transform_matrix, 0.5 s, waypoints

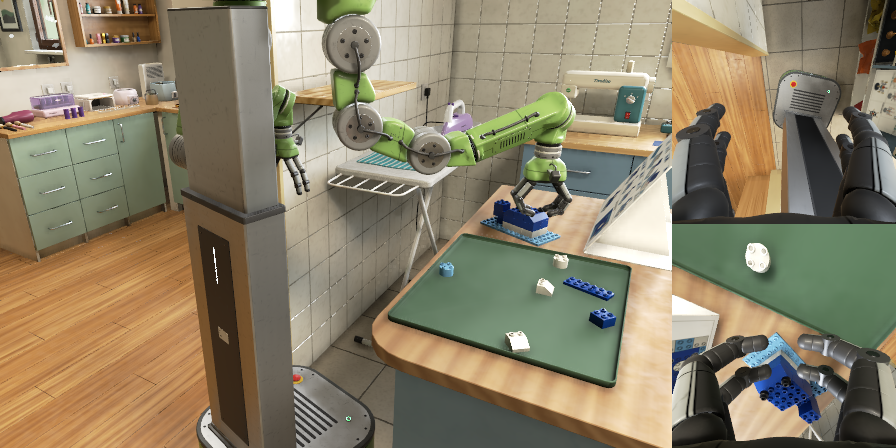R 460 -479 92, 0 0 -100, -67 75 0, 28, tips 18 -22 130, 18 22 131, -18 22 130, -18 -22 131. L 193 200 78, 0 0 -100, 18 -98 0, 126, tips 18 74 147, 18 -74 147, -18 -74 147, -18 74 147. Base. Camera -705 -986 549, 63 68 -38, 73 -69 -1
right matrix: -0.746 -0.666 0.003 0.460 -0.666 0.746 0.002 -0.479 -0.003 -0.001 -1.000 0.092; gripper: 0.028; thumb: 0.018 -0.022 0.130; index: 0.018 0.022 0.131; middle: -0.018 0.022 0.130; ring: -0.018 -0.022 0.131
left matrix: 0.984 0.176 0.000 0.193 0.176 -0.984 0.004 0.200 0.001 -0.004 -1.000 0.078; gripper: 0.126; thumb: 0.018 0.074 0.147; index: 0.018 -0.074 0.147; middle: -0.018 -0.074 0.147; ring: -0.018 0.074 0.147
base: 0.000 0.000 0.000

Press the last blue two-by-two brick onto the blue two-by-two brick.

right matrix: -0.564 -0.826 -0.006 0.326 -0.826 0.564 0.000 -0.617 0.003 0.005 -1.000 0.081; ring: -0.018 -0.023 0.130
left matrix: 0.984 0.176 0.000 0.193 0.176 -0.984 0.006 0.199 0.001 -0.006 -1.000 0.078
